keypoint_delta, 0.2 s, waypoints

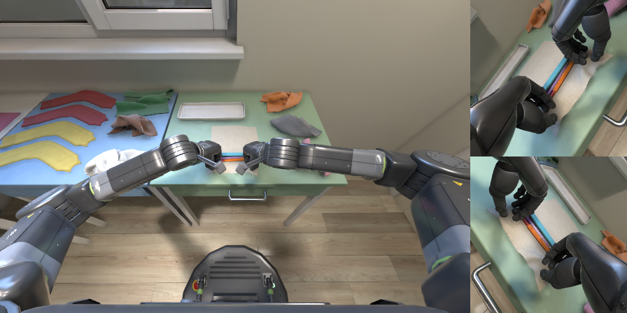R 57 515 322, 0 100 0, -42 0 91, 7, tips 15 36 124, 21 59 125, 4 59 125, -13 59 121, -28 60 109. L -77 515 325, 0 100 0, -43 0 -91, 8, tips 15 -35 124, 22 -58 126, 4 -59 125, -13 -58 121, -27 -61 109. Base. Head 0 48. Camera 1290, 0 82 58, 100 0 0

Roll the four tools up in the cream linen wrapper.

R500501499502500495498500503t501497501i500502501m500500500r500500500l500500500 L500501499498499495502499503t500499500i500500499m501500500r500500500l500500500 B500500500 E501500
